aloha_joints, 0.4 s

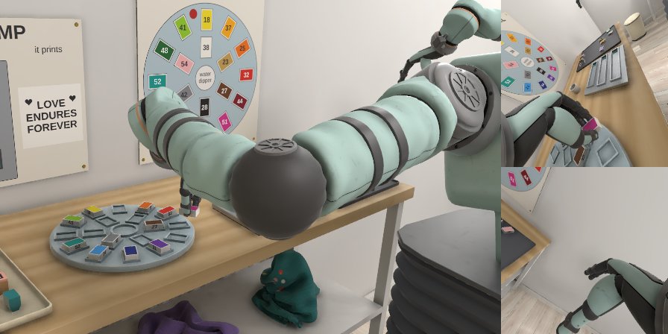R joints 84 90 -51 124 -130 91 -148, 506 -268 1010, 0 0 -100, 100 0 0, 81, tips 13 -10 103, 18 89 104, 3 90 105. L joints -29 75 39 115 127 -70 -24, 366 444 865, 4 -3 -100, -73 68 -5, 14, tips 13 -25 104, 19 -51 106, 4 -53 105. Torso joints 166. Base. Camera -345 805 1199, 79 -53 -31, -55 -84 5
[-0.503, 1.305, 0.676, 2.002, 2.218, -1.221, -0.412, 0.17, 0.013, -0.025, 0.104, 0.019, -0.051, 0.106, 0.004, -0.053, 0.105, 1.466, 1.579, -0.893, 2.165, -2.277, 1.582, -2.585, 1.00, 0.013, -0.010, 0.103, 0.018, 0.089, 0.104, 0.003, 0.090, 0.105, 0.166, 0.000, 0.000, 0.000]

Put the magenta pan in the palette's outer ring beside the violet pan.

[-0.477, 1.269, 0.636, 1.909, 2.254, -1.277, -0.521, 0.00, 0.016, -0.043, 0.098, 0.017, -0.038, 0.102, 0.003, -0.048, 0.103, 1.466, 1.578, -0.894, 2.165, -2.278, 1.583, -2.586, 1.00, 0.013, -0.010, 0.103, 0.018, 0.089, 0.104, 0.003, 0.090, 0.105, 0.166, 0.000, 0.000, 0.000]
